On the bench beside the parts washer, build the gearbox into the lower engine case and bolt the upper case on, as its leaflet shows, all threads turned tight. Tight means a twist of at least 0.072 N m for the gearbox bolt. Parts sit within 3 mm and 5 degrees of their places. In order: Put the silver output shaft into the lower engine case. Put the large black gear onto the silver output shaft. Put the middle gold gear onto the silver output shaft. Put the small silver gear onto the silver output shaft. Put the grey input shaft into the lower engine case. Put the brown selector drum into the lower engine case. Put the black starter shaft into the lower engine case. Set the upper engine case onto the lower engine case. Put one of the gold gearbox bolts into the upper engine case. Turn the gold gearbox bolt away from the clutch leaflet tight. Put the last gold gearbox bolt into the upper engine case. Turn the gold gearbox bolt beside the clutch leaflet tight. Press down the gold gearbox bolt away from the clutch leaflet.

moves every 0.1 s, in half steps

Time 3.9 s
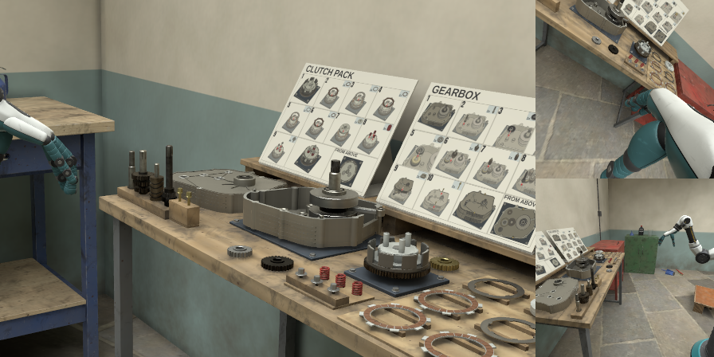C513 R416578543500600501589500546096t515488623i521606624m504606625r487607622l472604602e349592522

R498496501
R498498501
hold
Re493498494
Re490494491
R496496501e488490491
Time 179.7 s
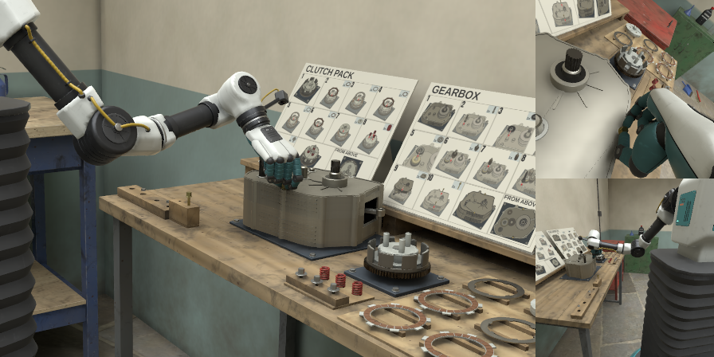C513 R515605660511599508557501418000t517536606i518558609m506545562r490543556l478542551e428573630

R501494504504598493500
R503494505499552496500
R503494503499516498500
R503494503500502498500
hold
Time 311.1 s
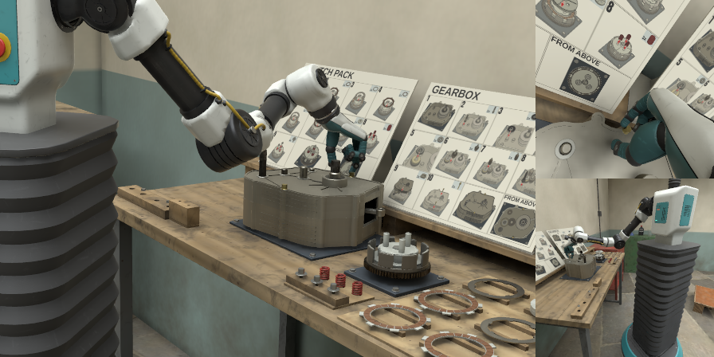C513 R549601694500600501593500537011t516528624i515566626m507543574r490540566l479539559e487571616

R502502486t498499500
R502502486
R502502484
R503502482t497499500i499499499
R503502482
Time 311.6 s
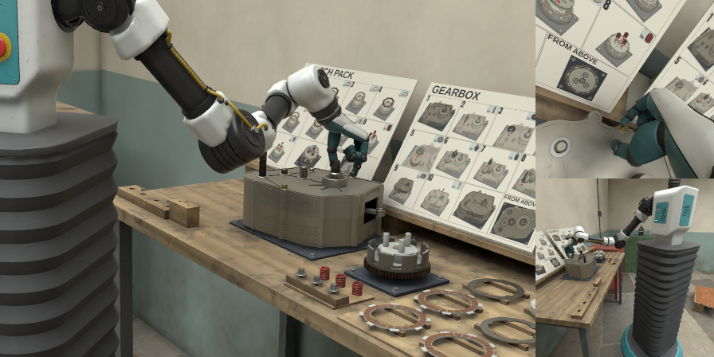C513 R550601693500600501593499537013t516528624i515568626m507543574r490540566l479539559e488571614

Ri500496499
Rt497499500i500494499
hold
Ri500493499
R496500499498494500500i501493499
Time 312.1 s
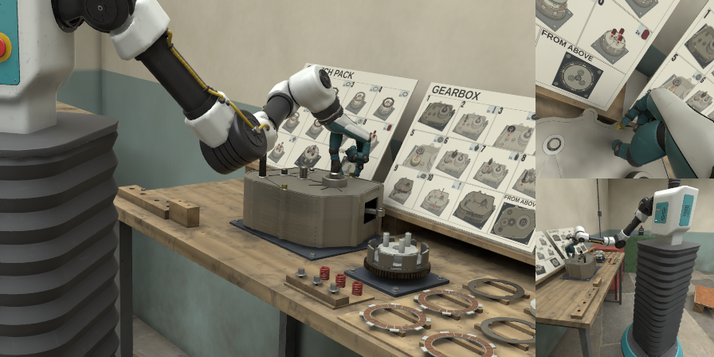C513 R551601691500600501593499536013t515528624i514569626m507543574r490540566l479539559e489571613

R500496502500482500500t498498500i501492498
R503494503500472500500
R505494503500464500500i501492498
R505494505500462500500t501500500i501493499
R507494506500462500500t502501500
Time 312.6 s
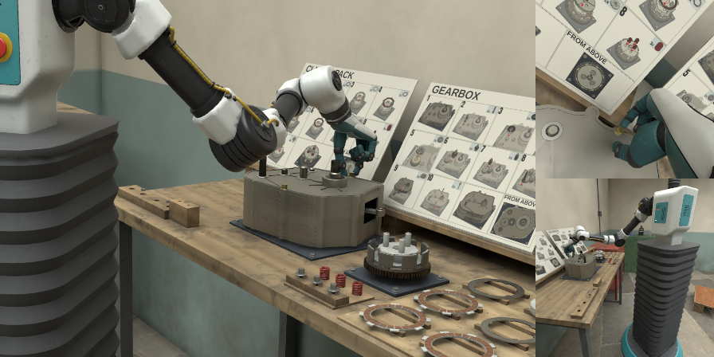C513 R553601692500600500580500560011t514527624i515563625m507543574r490540566l479539559e493569609

R505496503502470500500
R504498501502480500500i500499500
R502498500500488500500i499504501
Ri499505501
hold
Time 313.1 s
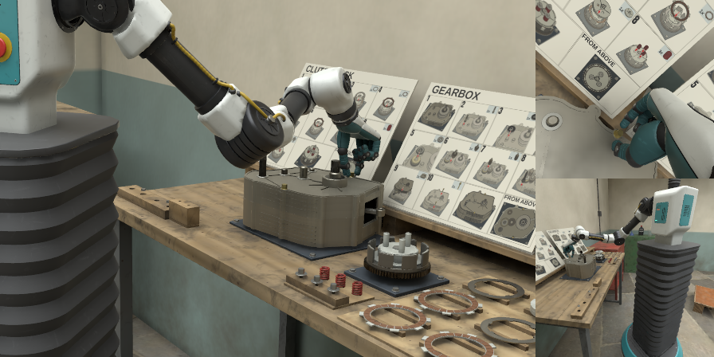C513 R554601693500600500571500570011t515527624i515564625m507543574r490540566l479539559e496566607

Ri500502500
hold
Rt500505500i500496500
hold
R498498500t500504500i500496500
Rt500504500i501495500
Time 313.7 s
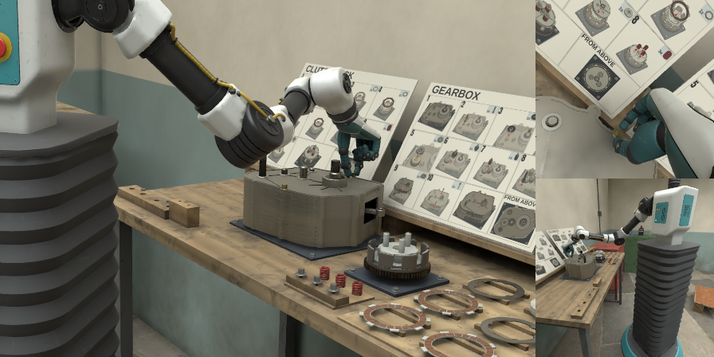C513 R554601693500600500571500570005t515532624i515561625m507543574r490540566l479539559e496566607

hold
Rt500504500i501495500
Rt500504500i500495500
Rt500501500i500499500
Rt501512496i502489495m500500499r500500499l500500499
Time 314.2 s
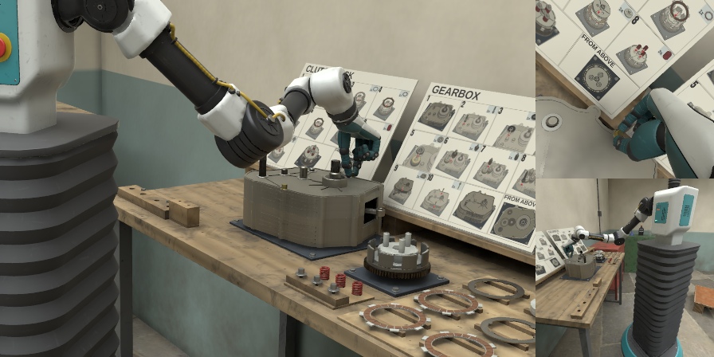C513 R554601693500600500571500570001t515534625i516557626m507543574r490540566l479539559e496566607

Rt502523490i504478489m500500497r500500497l500500497
Rt504530486i506472485l501500497
Rm500500497r500500497
R496496501i505472485m500500497r500500497l501501498
Rm500500497l501501498
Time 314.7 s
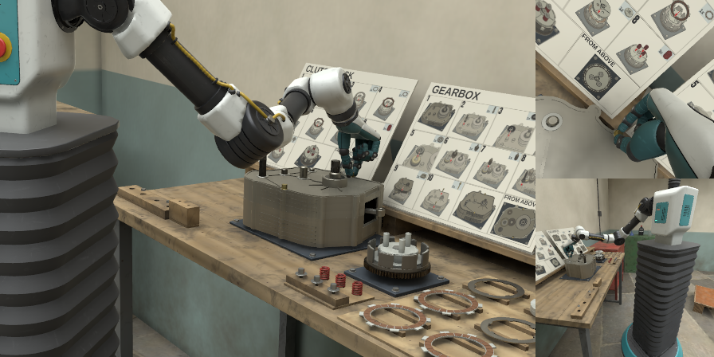C513 R554601693500600500571500570000t515537624i516555625m507544569r490540561l479540555e495566607

Rm500500497r500500497l500500498
Rm500500497l500500498
Rm500500497r500501497l500500498
hold
Rm500500497r500501498l500501499
hold
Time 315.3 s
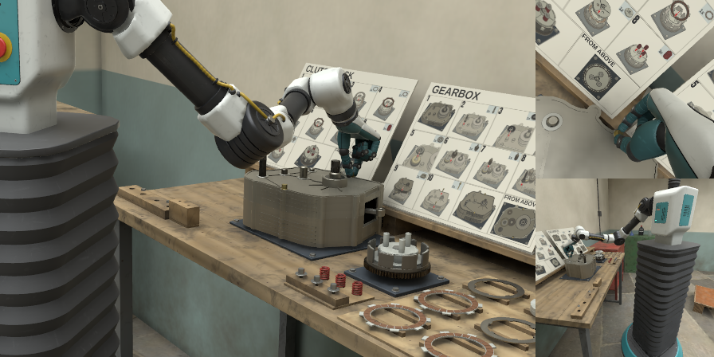C513 R554601693500600500571500570000t515537624i516555625m507544565r490541558l479540552e495567607

R498496501
Rm500501499r500501499l500501499
hold
hold
Rt513527487r500501499
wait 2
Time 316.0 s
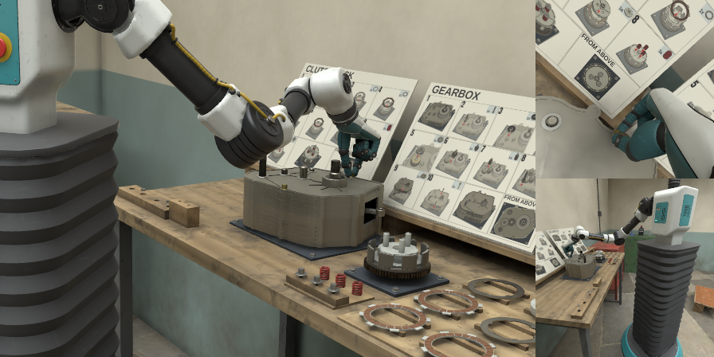C513 R554601693500600500571500570000t518536624i516555625m507545563r490542556l478542551e495567608

R495496503
hold
Rt502516493i505475487
Rt501508496i505477487
Rt498508496
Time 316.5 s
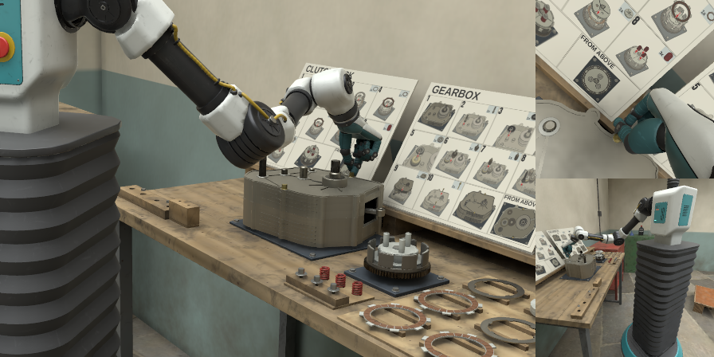C513 R555602694500600500571500570000t530556616i517549623m507545563r490542556l478542551e495567608

hold
Rt497506496
hold
hold
R490496491500516500500
R490496489500530500500t497505497
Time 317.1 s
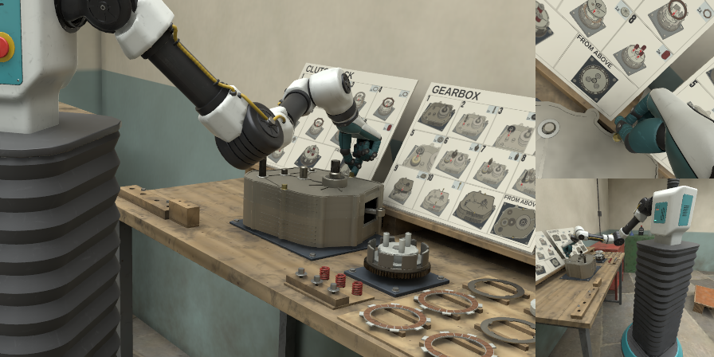C513 R555602694500600500574499568000t529559614i517550623m507545563r490542556l478542551e495567608

R488496489500538500500
R488496489500540502500i505477487
R487496488498542501500
R487498488498540501500
R485498488498540500500
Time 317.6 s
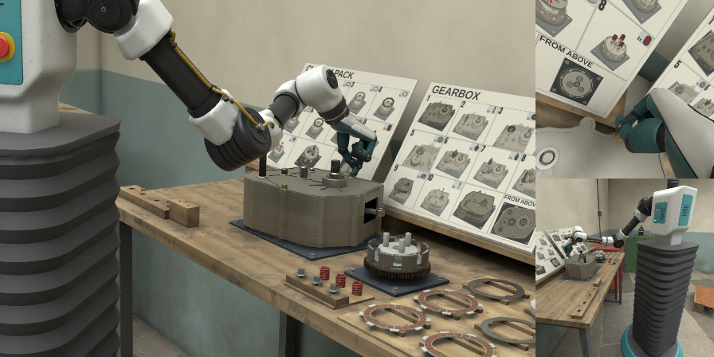C513 R554601694500600501593499536000t529559614i517552624m507545563r490542556l478542551e490570615

R483498487498542500500
R481500487498542501500
R481500485498538501500
R482500483498524501500
R481502479
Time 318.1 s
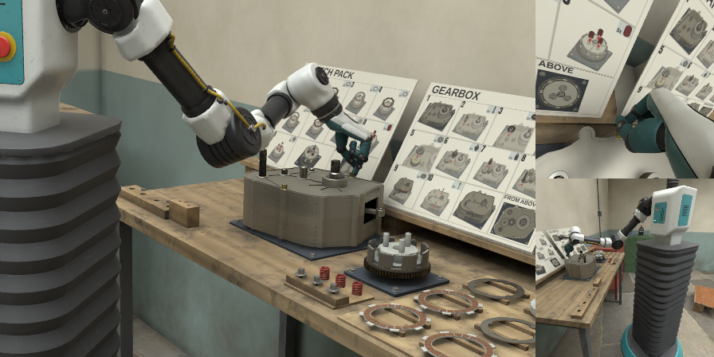C513 R553601694501600502600499509000t529560614i517554625m507545563r490542556l478542551e485571622

R481502477
R482502475495502503500
hold
hold
R484504475
R484504473
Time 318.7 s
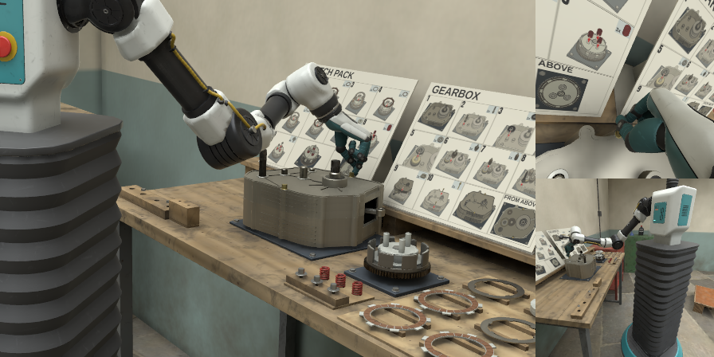C513 R553601693501600502600499509000t529560613i517557626m507545563r490542556l478542551e485571621

R484504473
R483504471
hold
hold
R495492495500500500500
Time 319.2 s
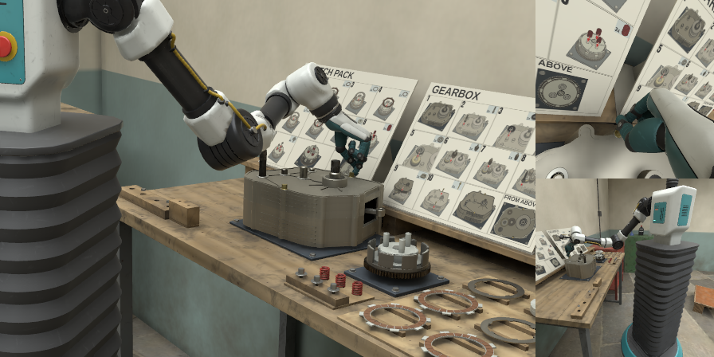C513 R553601693501600503600499509000t529561613i517558626m507545563r490542556l478542551e485571620

hold
hold
hold
hold
R492502506500496502500t487472510i499506501m499499512r500498510l501497509
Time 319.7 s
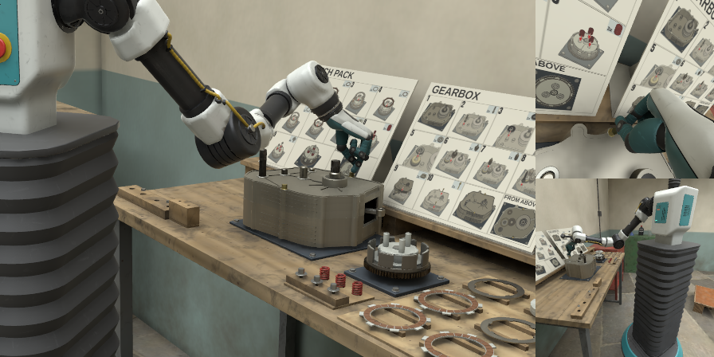C513 R553599691502600503600498509000t529559614i517550623m507545563r490542556l478542551e485570621

R490500508500492502500t488472510i497519502
R490496506500484502500t489474509i497521502
R495496503500476502500t493486503i498514501
R500496498500470500500i499502500
R501496496498466500500t498499500i500496500
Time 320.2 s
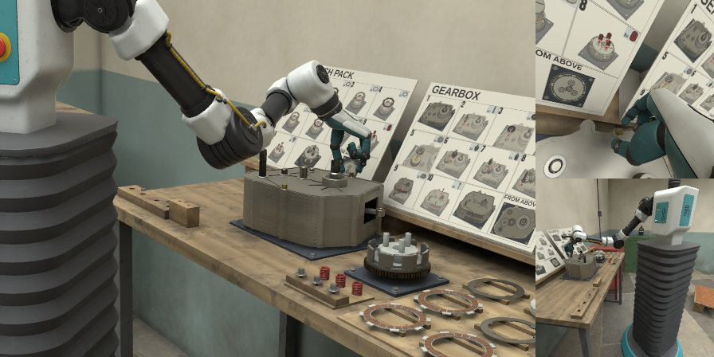C513 R552600693501600502597499525012t516529624i514569625m506544575r490540566l479539560e487571618

R499496498498464501500
R498496501498464501500i500497500
R497496503498464500500
R498496501500466500500
R498496501500468500500
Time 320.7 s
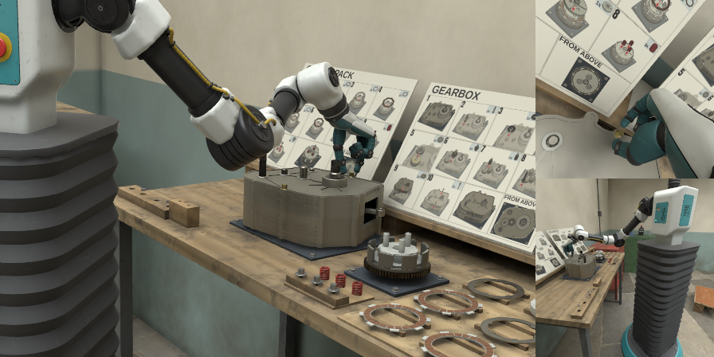C513 R552600693500600500584500554010t515529624i515565625m506544574r490540566l479539560e492569611

R498498500500474502500
R496500499498480500500
R496504499500488500500
R496506501500494500500
R498504500
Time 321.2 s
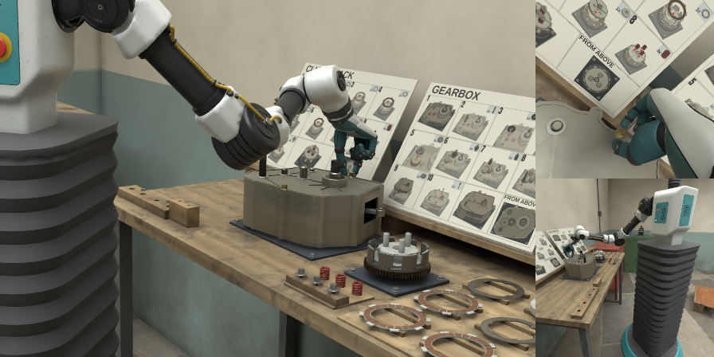C513 R552601693500600500575501566010t515529624i515565625m506544574r490540566l479539560e494568609

R498502500
R498502500
hold
hold
R498504500
hold
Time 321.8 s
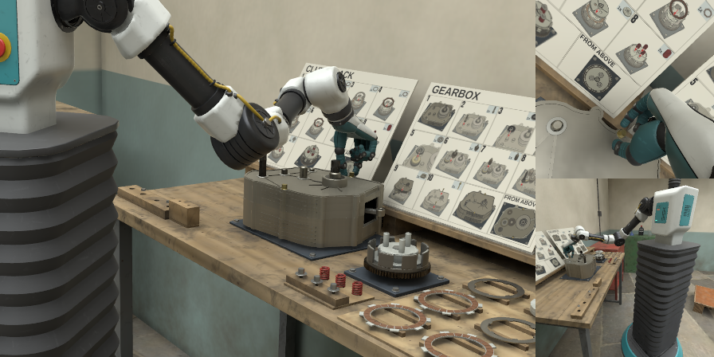C513 R552601694500600500575501566010t515529624i515565625m506544574r490540566l479539560e494568609

hold
R501504496t500505500i500496500
R505504495
Rt500506500i500495500
Rt499506500i500495500
Rt499506500i500495500
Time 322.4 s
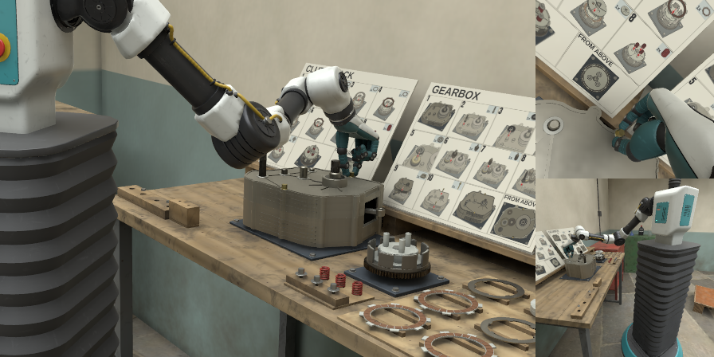C513 R553601693499600500575501566004t516532625i515560626m506544575r490540566l479539560e494567609

Rt499507499
Rt499508499i500500499
Rt500508499
Rt500507498i501493498m500500499
Rt501518493i503480494m500500497r500500498l500501498
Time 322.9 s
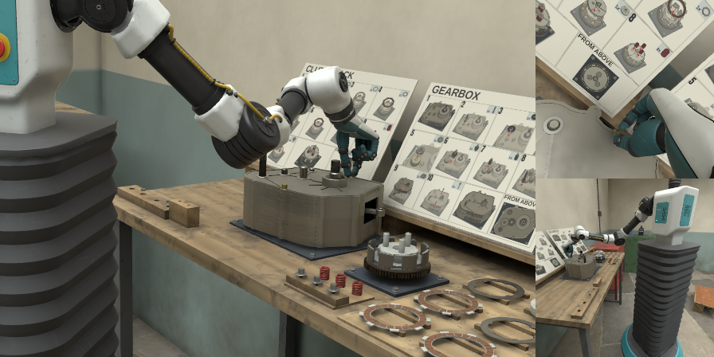C513 R553601693500600500575501566000t516537625i516558626m506544574r490540566l479539560e494567609

R500506500t503528487i506470487r500500497l501500497
R498506500500502500500t503531485i506469484m500500497l501500497
R498506500500514500500t503532484i506469484m500500497r500500497l501500497
R498504500500526500500i506470484m500500497r500500497
R498504500498536500500m500500497l500500498
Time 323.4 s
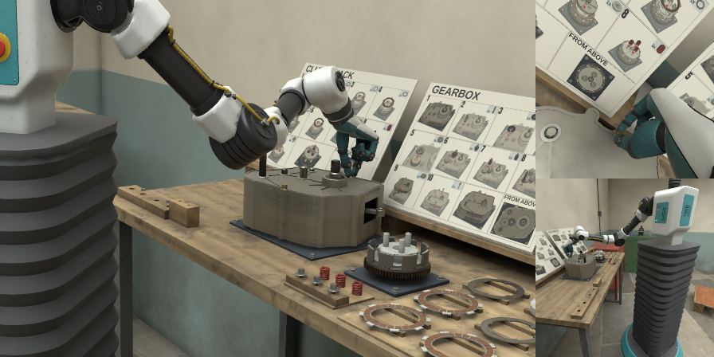C513 R553601693499600500582500557000t514538625i516556626m506544569r491540561l480539555e493568610

R498504500498538500500t505532485m500500497r500500497l500500498
R499504498498526500500
Rm500500497r499501497l500501498
hold
Rt508532485m500500497
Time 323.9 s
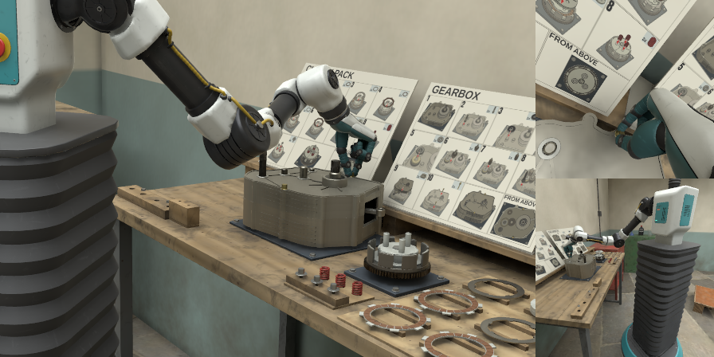C513 R553601693500600500589501545000t513538624i517556625m506544565r490541557l479540552e490569615

Rm500501498r500501499l500501499
Rt514531485
Rt515531485
hold
hold
R496504499
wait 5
Rt516531484
hold
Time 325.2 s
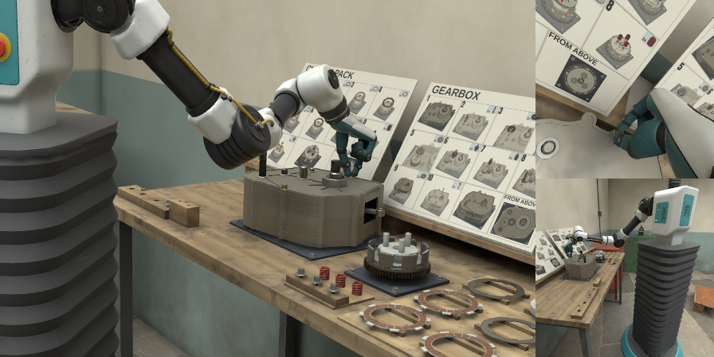C513 R553601693500600499589500545000t516537625i517556625m506545563r490542557l478541551e490569614

hold
hold
Rt511527486
Rt502509494
Rt498505497
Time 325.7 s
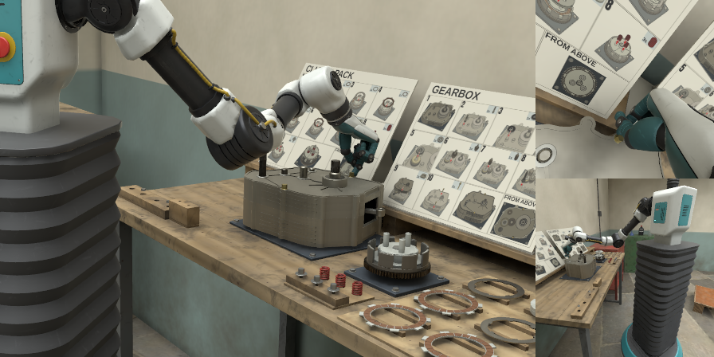C513 R555602694500600500590500545000t533565611i517548623m506545563r490542557l478541551e490569615

hold
Rt497504499
hold
hold
R484502490t498502498
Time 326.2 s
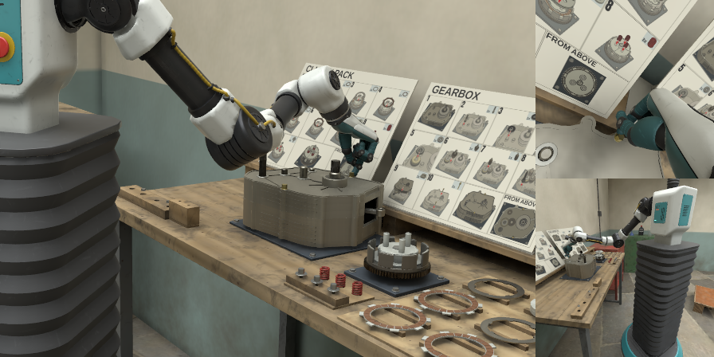C513 R554602694500600500590500544000t532566611i517550623m506545563r490542557l478541551e490569615

R481502487
R479504486
R477506484
R475508483t498502499
R474510481
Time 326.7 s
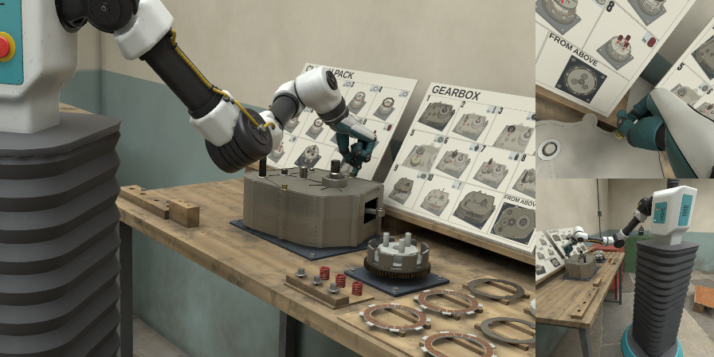C513 R553602694501600501590499545000t531567610i517555625m506545563r490542557l478541551e490570613

hold
R497494497500500500500
hold
hold
hold
hold
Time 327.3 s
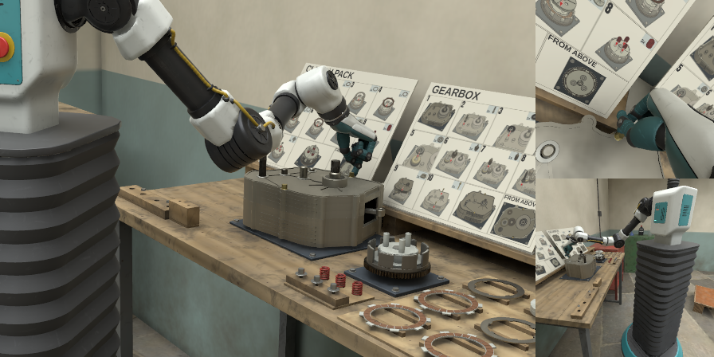C513 R554601694502600501589498545000t531567610i517553625m506545563r490542557l478541551e490570613

R485500488
R480502480
R485502469
R490502460
R491502463
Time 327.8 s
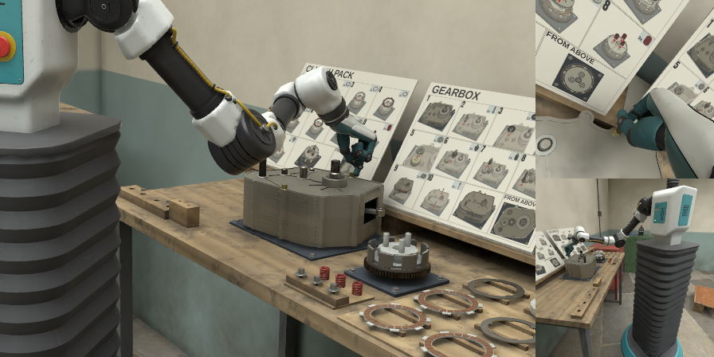C513 R554602690502600501589498545000t531567610i517551624m506545563r490542557l478541551e491570609

R489502472
hold
hold
R502502507
R501492504t483466513i496521507m500497509r500498510l501498508
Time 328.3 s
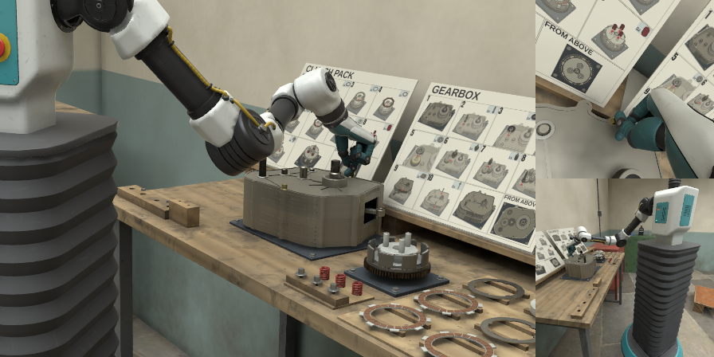C513 R552602688501600501589499545000t533564612i519540618m506545564r490542557l478541552e492570607

R500474500t483465514i495524507
R497458497t486472512i495523505m500500505l500499506
R494452499500502500500t491479506m500500502
R488446505500510500500t497492501m500500502
R478444513500518500500m500500502
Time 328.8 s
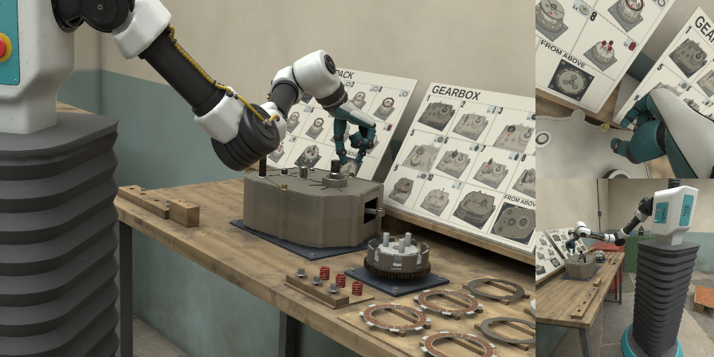C513 R552592689501600501591499541010t517529625i515565625m506543573r490540566l479539559e494568608

R456450509500526500500m500501502
R429462496500530500500t499500500
R412480473498528501500
R403492450498524501500
R410502431498516501500
